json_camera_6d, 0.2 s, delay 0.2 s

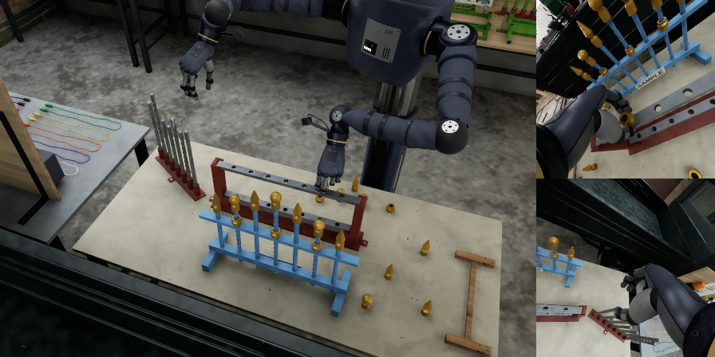R -197 -261 1330, 1 70 71, -68 53 -51, 40, tips 15 20 125, 24 74 126, 6 74 125, -10 40 66, -21 39 59. L 173 20 1414, 1 70 71, 31 -68 67, 24, tips 15 -27 124, 24 -65 125, 6 -67 125, -10 -42 56, -22 -42 51. Base. Camera 1252, -1 -70 -71
{"right": {"position": [-0.197, -0.261, 1.330], "rotation": [0.734, 0.477, -0.484, -0.679, 0.528, -0.510], "gripper": 0.040, "thumb": [0.015, 0.020, 0.125], "index": [0.024, 0.074, 0.126], "middle": [0.006, 0.074, 0.125], "ring": [-0.010, 0.040, 0.066], "little": [-0.021, 0.039, 0.059]}, "left": {"position": [0.173, 0.020, 1.414], "rotation": [-0.950, -0.216, 0.227, 0.313, -0.678, 0.665], "gripper": 0.024, "thumb": [0.015, -0.027, 0.124], "index": [0.024, -0.065, 0.125], "middle": [0.006, -0.067, 0.125], "ring": [-0.010, -0.042, 0.056], "little": [-0.022, -0.042, 0.051]}, "base": [0.000, 0.000, 0.000]}

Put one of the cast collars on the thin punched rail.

{"right": {"position": [-0.197, -0.261, 1.330], "rotation": [0.734, 0.476, -0.484, -0.679, 0.528, -0.510], "gripper": 0.040, "thumb": [0.015, 0.019, 0.125], "index": [0.024, 0.074, 0.126], "middle": [0.006, 0.075, 0.125], "ring": [-0.010, 0.040, 0.066], "little": [-0.021, 0.039, 0.059]}, "left": {"position": [0.173, 0.026, 1.419], "rotation": [-0.950, -0.215, 0.226, 0.312, -0.677, 0.666], "gripper": 0.010, "thumb": [0.015, -0.028, 0.124], "index": [0.024, -0.064, 0.125], "middle": [0.006, -0.066, 0.124], "ring": [-0.011, -0.042, 0.056], "little": [-0.021, -0.042, 0.051]}, "base": [0.000, 0.000, 0.000]}
